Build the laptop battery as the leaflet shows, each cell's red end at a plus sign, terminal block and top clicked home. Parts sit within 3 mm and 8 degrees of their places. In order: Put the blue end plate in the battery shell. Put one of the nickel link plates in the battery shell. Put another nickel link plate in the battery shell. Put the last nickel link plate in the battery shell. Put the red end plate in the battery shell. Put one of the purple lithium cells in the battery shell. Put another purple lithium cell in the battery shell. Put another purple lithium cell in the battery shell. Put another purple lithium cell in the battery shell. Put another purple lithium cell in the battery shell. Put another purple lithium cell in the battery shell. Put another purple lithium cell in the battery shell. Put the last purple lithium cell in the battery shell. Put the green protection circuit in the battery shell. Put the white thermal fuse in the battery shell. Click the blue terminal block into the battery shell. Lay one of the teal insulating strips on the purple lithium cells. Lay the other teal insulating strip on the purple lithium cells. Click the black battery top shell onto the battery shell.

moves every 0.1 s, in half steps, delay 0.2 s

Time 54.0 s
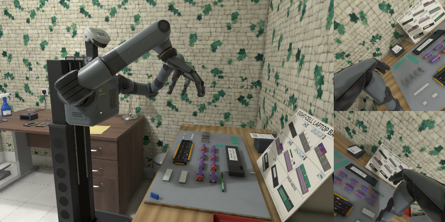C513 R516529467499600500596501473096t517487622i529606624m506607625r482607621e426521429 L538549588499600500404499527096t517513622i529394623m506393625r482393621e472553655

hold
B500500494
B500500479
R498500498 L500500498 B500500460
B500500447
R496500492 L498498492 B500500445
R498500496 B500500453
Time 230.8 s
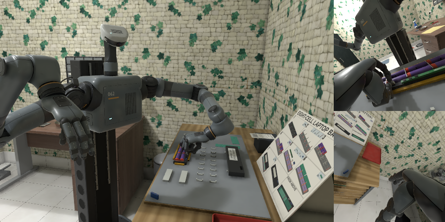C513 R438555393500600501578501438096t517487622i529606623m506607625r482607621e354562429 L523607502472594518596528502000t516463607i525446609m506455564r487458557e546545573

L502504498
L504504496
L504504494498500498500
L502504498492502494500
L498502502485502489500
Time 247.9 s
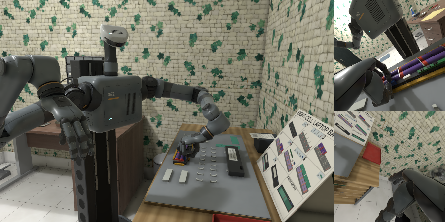C513 R438555393500600501578501438096t517487622i529606623m506607625r482607621e354562429 L520607491480598504598520498000t516465608i525444610m506455564r486457556e546547570

Lt501503499i501495499m500501505r500501505
Li500497499m500502507r500501505
Li500500499m500501507r500501505
Lm500500506r500501505
Lr500501505
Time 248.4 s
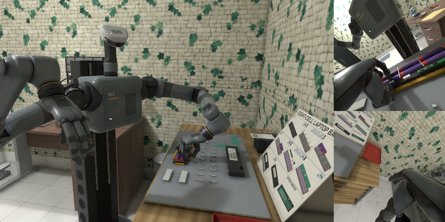C513 R438555393500600501578501438096t517487622i529606623m506607625r482607621e354562429 L520607490480598504598520498003t517468607i525439609m506457570r487458561e546547570

L500498500
L500492500m500500501r500501502
L500486500m500500501
L500482500e502486500
L500480502
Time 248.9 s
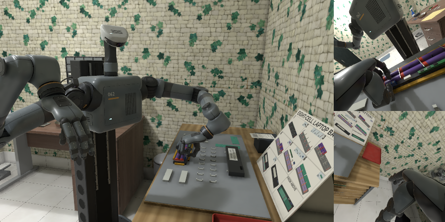C513 R438555393500600501578501438096t517487622i529606623m506607625r482607621e354562429 L520605490480598504598520498003t517468607i525439609m506456575r487460567e546547570

L498486500
L500492500
hold
hold
hold
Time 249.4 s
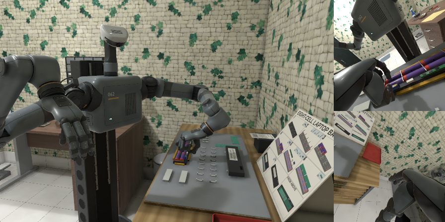C513 R438555393500600501578501438096t517487622i529606623m506607625r482607621e354562429 L520602490480598504598520498003t517468607i525439609m506456575r487460567e546544570

L504494506500494500500t500506501i500494500
L509486510500488500500t500511501i501489500
L517484519500480498500t500514501i501485500
L526488527500470498500t500511501
L536488534500460498500t500507500
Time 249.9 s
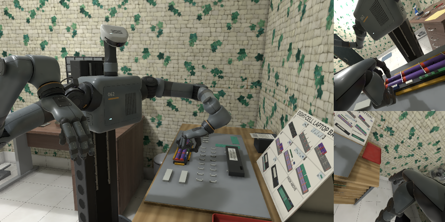C513 R438556393500600501578501438096t517487622i529606623m506607625r482607621e354562429 L522600493481598502598519506018t517477608i526429609m506456575r487460567e545542575

L542488542500452498500
L549490545500444498500t500501499e469454584
L551492549500440498500
L553494551500438498500
L553496551502438498500
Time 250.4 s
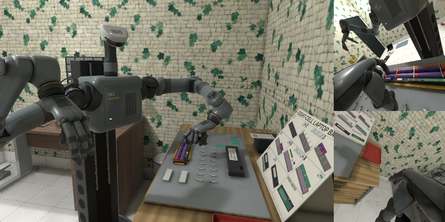C513 R439555393500600501578501438096t517487622i529606623m506607625r482607621e354562429 L536597505484599493581517556027t517484608i527423609m506456575r487460567e538532597

L551496551502440498500
L551496549502440496500
L553498549502440496500
L553498551502438498500
L551500551504438500500
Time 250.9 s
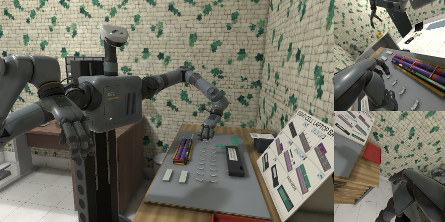C513 R438555393500600501578501438096t517487622i529606623m506607625r482607621e354562429 L549596517492599489541513590027t517484608i527423609m506456575r487460567e524518612

L553500549504438500500
L553502547504440498500
L551502549504440498500
L553502549504438500500
L551504547504442500500
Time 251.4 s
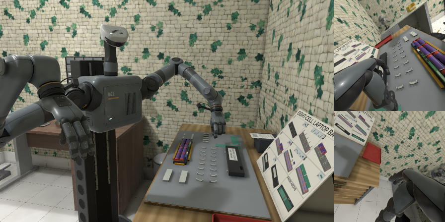C513 R438555393500600501578501438096t517487622i529606623m506607625r482607621e354562429 L566597532499600491477509597027t517484608i527423609m506456575r487460567e512506617

L538504536502456498500
L525502525502470498500
L521500521502476498500e495476484
L519502519500478500500e497480486
L519500521500478502500e494498502
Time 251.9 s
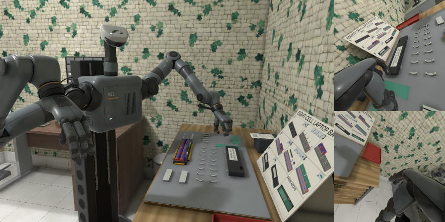C513 R438555393500600501578501438096t517487622i529606623m506607625r482607621e354562429 L575597541503600493445507583027t517484608i527423609m506456575r487460567e508498613

L521502525502472502500e491522525
L528504529502464500500
L534508532500460500500
L540508536500454500500
L548508541502446502500
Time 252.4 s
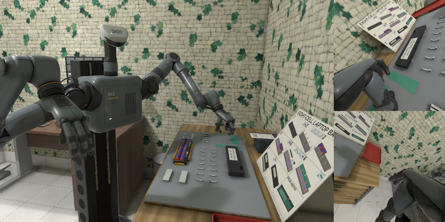C513 R438555393500600501578501438096t517487622i529606623m506607625r482607621e354562429 L581598547503600495424505565027t517484608i527423609m506456575r487460567e507503618

L553510545502442502500
L551514545502442502500
L544516542502448502500
L536518534502458502500
L525520525502470500500
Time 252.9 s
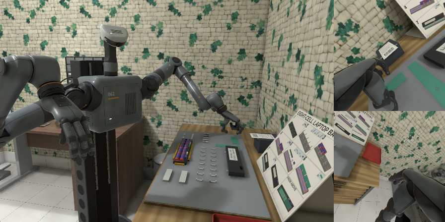C513 R438555393500600501578501438096t517487622i529606623m506607625r482607621e354562429 L594602559502600499402502519027t517484608i527423609m506456575r487460567e511509618

L515524515502482500500
L509520510500490500500
L504510502
hold
L500500500
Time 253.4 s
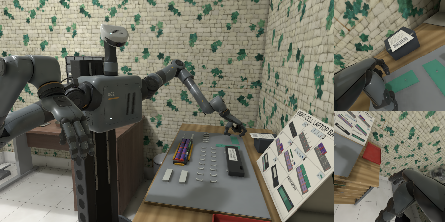C513 R439555393500600501578501438096t517487622i529606623m506607625r482607621e354562429 L599607563502600500400502503027t517484608i527423609m506456575r487460567e515513617

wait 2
L500502494
L499504490502502500500
L500512492
L500522496
L498524500
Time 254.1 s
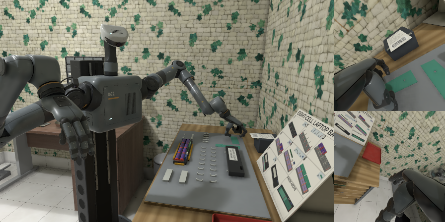C513 R438555393500600501578501438096t517487622i529606623m506607625r482607621e354562429 L598608562502600501400502504027t517484608i527423609m506456575r487460567e517514617

L498520500
L500512500
L500506500
hold
hold
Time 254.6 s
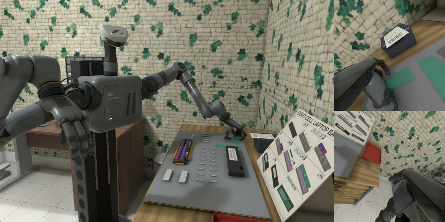C513 R438555393500600501578501438096t517487622i529606623m506607625r482607621e354562429 L598612562502600501400502504027t517484607i527423609m506456575r487460567e518516616

Lt501497501i500503500
Lt500495500i499505500
hold
Li499505500
Lt500497500i499505500
Li499505500
Lt500498501i499505500
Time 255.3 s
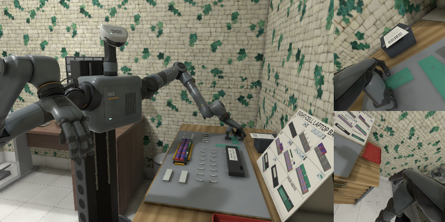C513 R438556393500600501578501438096t517487622i529606623m506607625r482607621e354562429 L598613562502600501400502504019t517479607i526430609m506456575r487460567e518516616

Lt501500500i500502499
Lt501498499i500504498m500500497r500500497
hold
Lt500496499i499505498m500500497r500500497
Lm500500497r500500497
hold
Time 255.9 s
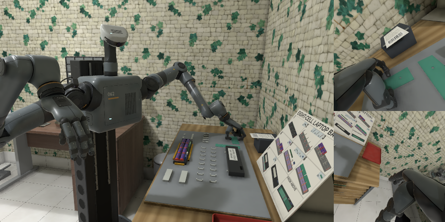C513 R438555393500600501578501438096t517487622i529606623m506607625r482607621e354562429 L598613562502600501400502504018t517479607i526431609m506456572r487460564e518516616

Lm500500497r500500497
hold
L502502502m500500497r500499497
L502492502
L500480502
L498464498500504500500t501497499m500499498r500499499
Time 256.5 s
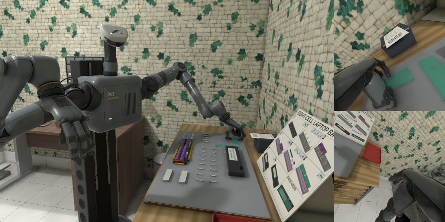C513 R439556393500600501578501438096t517487622i529606623m506607625r482607621e354562429 L598611562502600501400502504018t517478608i526431609m506456567r487459559e518515616

L492454496500510500500
L480458493500522500500
L467470488500538500500
L461480484500548500500
L457486482498554500500
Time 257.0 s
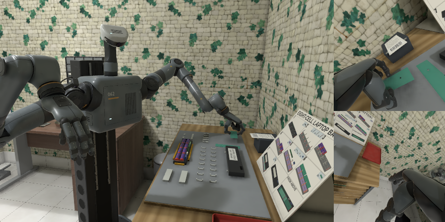C513 R438555393500600501578501438096t517487622i529606623m506607625r482607621e354562429 L593602560502600500403502526018t517478608i526431609m506455565r487458558e511508618

L453488483498556502500
L453490483500554500500
L461494484500546500500e489470487
L469496488500538502500e493480490
L473498489500534500500e494498502
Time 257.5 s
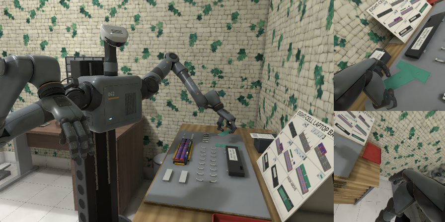C513 R438555393500600501578501438096t517487622i529606623m506607625r482607621e354562429 L582599555501600498426502567018t517478608i526431609m506455565r487458558e505500617

L469498490500538500500e489518519
L461498486500546502500
L455498480502552502500
L455496478502554502500
L453498481500558502500
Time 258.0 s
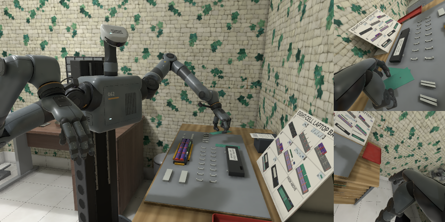C513 R438555393500600501578501438096t517487622i529606623m506607625r482607621e354562429 L573598552501600498455502589018t517478608i526431609m506455565r487458558e503503620

L453498481500558502500
L453500483500558502500
L453500483500558502500
L453500483502558502500
L453502483502558502500
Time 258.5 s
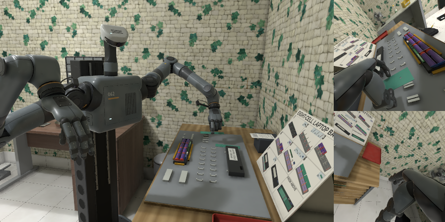C513 R438555393500600501578501438096t517487622i529606623m506607625r482607621e354562429 L560597546500600497508503600018t517478608i526431609m506455565r487458558e505508621

L453502481500558502500
L453504483500558502500
L453504483502558502500
L453504481502556500500
L453504481500556500500
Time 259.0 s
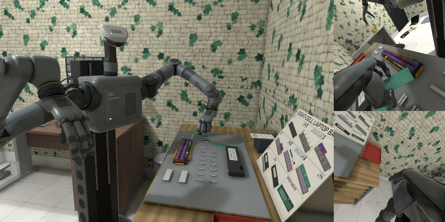C513 R438555393500600501578501438096t517487622i529606623m506607625r482607621e354562429 L546597541498600498560503580018t517478608i526431609m506455565r487458558e513511618

L453504483500556502500
L453506483502556502500
L453508481502556500500
L455510480500556500500
L457510482500552500500
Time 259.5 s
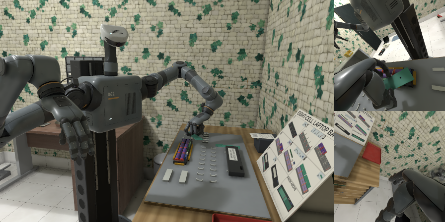C513 R439555393500600501578501438096t517487622i529606623m506607625r482607621e354562429 L533599537497600499593503538018t517478608i526431609m506455565r487458558e522515613

L461512484500546500500
L467514488500538500500
L473516491500530502500
L484518493500518502500
L492516496500510500500
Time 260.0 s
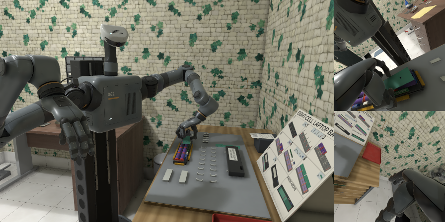C513 R438555393500600501578501438096t517487622i529606623m506607625r482607621e354562429 L524602533496600500600504497018t517478608i526431609m506455565r487458558e530519605

L496510500
L498504500
hold
hold
L500502500
L500506502
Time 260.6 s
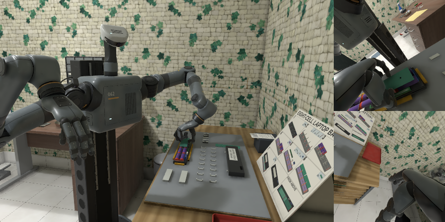C513 R438555393500600501578501438096t517487622i529606623m506607625r482607621e354562429 L522605532496600501600504493018t517478608i526431609m506455565r487458558e532521604

L500506502
L500506500
L500506500
hold
L498502500
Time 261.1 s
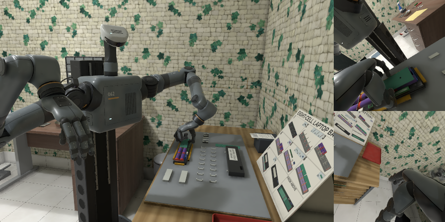C513 R439555393500600501578501438096t517487622i529606623m506607625r482607621e354562429 L522606533496600501600504493019t517478608i526431609m506455565r487458558e532521604

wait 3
L500502500t500498499i500503499
Lt500500501i500501500
Lt500501500i500499500
Lt500502500i500498500
Lt500503500i500497500
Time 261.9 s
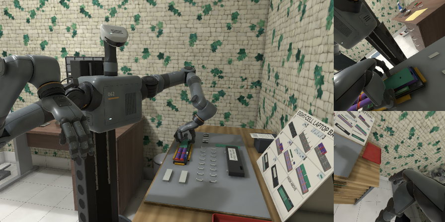C513 R438555393500600501578501438096t517487622i529606623m506607625r482607621e354562429 L522606533496600500600504493019t517478608i526431610m506455565r487458558e532521604

Lt500504500i500496500
Lt500506501i501493500m500501504r500501503
Lt500506501i500495500m500500506r500501505
Li500498499m500500506r500501506
Lt500502500m500500505r500501505
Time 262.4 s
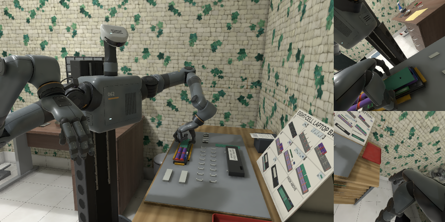C513 R438555393500600501578501438096t517487622i529606623m506607625r482607621e354562429 L522607532496600501600504493028t517485608i527423609m506456570r487459562e532522604

Lt500498500m500501504r500500504
Lt500498499
L500496500
L500492500
L500486500t500499500
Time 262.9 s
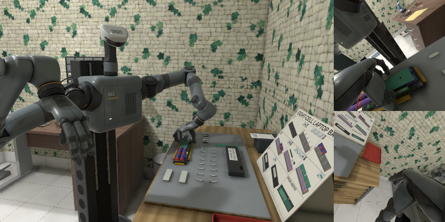C513 R438555393500600501578501438096t517487622i529606623m506607625r482607621e354562429 L522606533496600501600504493027t517484607i527424609m506457574r487459566e532522604

L500480500
L500480500
L500486500
L500494500
L500498500
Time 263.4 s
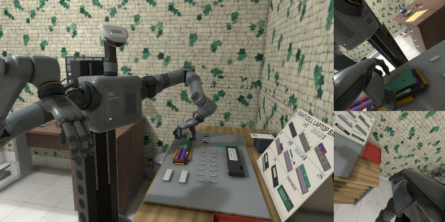C513 R438555393500600501578501438096t517487622i529606623m506607625r482607621e354562429 L522602533496600501600504493026t517483608i527424609m506457574r487459566e531520605

hold
hold
L504492500500496500500t500501500
L510484501500492500500
L522482503500484500500
L532484504500474500500
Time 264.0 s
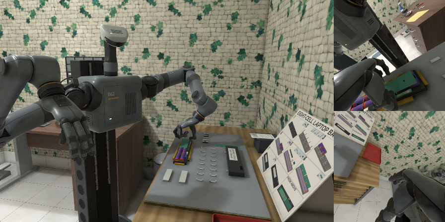C513 R438555393500600501578501438096t517487622i529606623m506607625r482607621e354562429 L523600533496600501600504496027t517484608i527424609m506457574r487459566e530519606

L542486506500464500500
L550488505500458500500
L560490507500450500500
L567494508500444500500
L569496508500442500500
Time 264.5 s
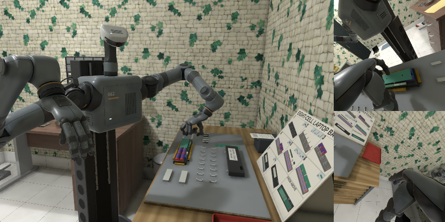C513 R438555393500600501578501438096t517487622i529606623m506607625r482607621e354562429 L538596534496600499593504537027t517484608i527424609m506457574r487459566e525516610

L569498510500444500500
L569502510500444498500
L569506508500442498500
L569508508500442500500
L567510508500444500500
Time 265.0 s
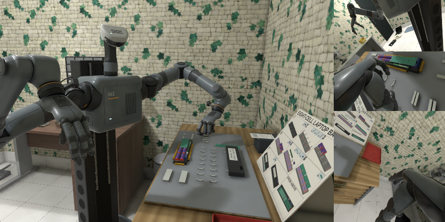C513 R438555393500600501578501438096t517487622i529606623m506607625r482607621e354562429 L555597536497600498564503577027t517484608i527424609m506457574r487459566e521515613

L562514507500448498500
L558518507500452498500
L548522505500460498500
L536526504500468498500
L522528503500480498500
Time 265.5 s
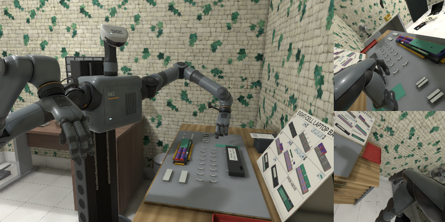C513 R438555393500600501578501438096t517487622i529606623m506607625r482607621e354562429 L572601538498600498522503598027t517484608i527424609m506457574r487459566e521515613

L510526501498490498500
L504516500
L500506500
hold
hold
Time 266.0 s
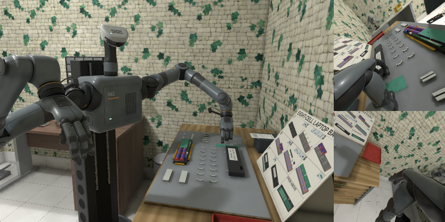C513 R439555393500600501578501438096t517487622i529606623m506607625r482607621e354562429 L575607538499600497511503599027t517484608i527424609m506457574r487459566e522517613

hold
L498510498
L498520498502502500500
L498524500
L500524500
L500518500
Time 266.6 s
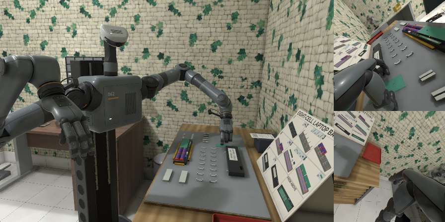C513 R438555393500600501578501438096t517487622i529606623m506607625r482607621e354562429 L575610538499600498512502599027t517484608i527424609m506457574r487459566e524518612

hold
hold
L500502500
Lt500495500i500505500
hold
hold
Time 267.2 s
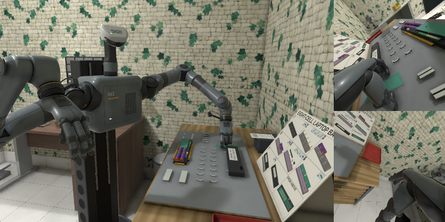C513 R438555393500600501578501438096t517487622i529606623m506607625r482607621e354562429 L575612538499600498512502599024t517482607i526426609m506457574r487459566e524519612

L500502500t500497500i500505500
hold
Lt500498500i500504500
Lt500501500i500501500
Lt500499500i500502499m500500499r500500499
Lt501498500i500503499m500500497r500500497
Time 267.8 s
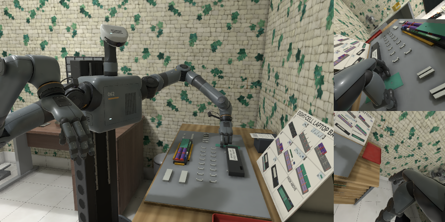C513 R438555393500600501578501438096t517487622i529606623m506607625r482607621e354562429 L575612538499600498512502599019t517479607i526431609m506457574r487459566e524519612

Lt501496500i500504499
Lm500500497r500500497
Lm500500497r500500497
Lt500497499m500500497
Lm500500497r500500497
hold
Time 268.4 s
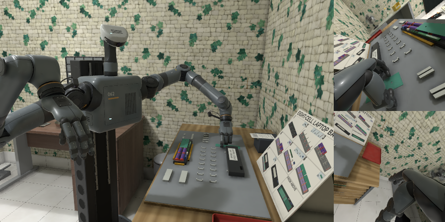C513 R438555393500600501578501438096t517487622i529606623m506607625r482607621e354562429 L575612538499600498512502599018t517478608i526431609m506457569r487459562e524519612

L500498500m500500497r500499497
L500488500
L500470498
L498456498500502500500
L486454493500512500500
L467460482498524500500
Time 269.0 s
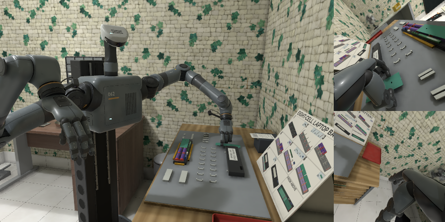C513 R439555393500600501578501438096t517487622i529606623m506607625r482607621e354562429 L575608538499600498513502599018t517478608i526431609m506457566r487458558e523517613

L452470473500536500500
L444478469500542500500
L440484467500546502500
L438488465500548502500
L438492463500548502500
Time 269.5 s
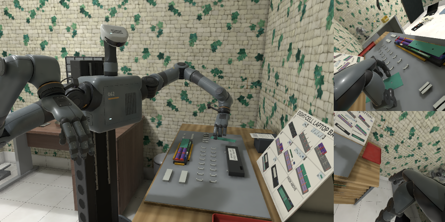C513 R438555393500600501578501438096t517487622i529606623m506607625r482607621e354562429 L563599532499600498541503591018t517478608i526431610m506457566r487458558e523516612

L438496465500546500500e523504477
L436498465500546500500
L438496465500546502500
L438500465502548502500
L438504465500548500500
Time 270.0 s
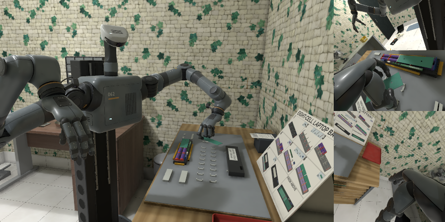C513 R438555393500600501578501438096t517487622i529606623m506607625r482607621e354562429 L544597521497600499580503560018t517478608i526431610m506457566r487458558e529518606

L438506465500546500500
L436506465500546502500
L438508467500546502500
L442512469500542500500
L452516473500536500500
